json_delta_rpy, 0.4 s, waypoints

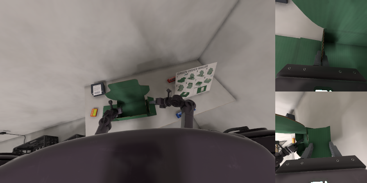R 422 -168 921, 31 58 -75, 1 -79 -61, 55. L 438 134 821, 53 -17 -83, 2 -98 21, 3. Base. Head -5 59. Camera 120 -7 1635, 51 -5 -86, -9 -100 0

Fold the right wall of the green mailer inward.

{"right": {"position": {"x": -0.6, "y": 52.1, "z": 2.8}, "rotation": {"roll": -8.6, "pitch": 0.0, "yaw": 0.4}}, "left": {"position": {"x": -0.6, "y": -2.6, "z": -2.2}, "rotation": {"roll": -0.2, "pitch": -0.5, "yaw": 0.1}, "grip": 0.00}, "base": {"forward": 0.1, "left": -0.1, "turn_left": 0.0}, "head": {"pan": -0.1, "tilt": 0.0}}
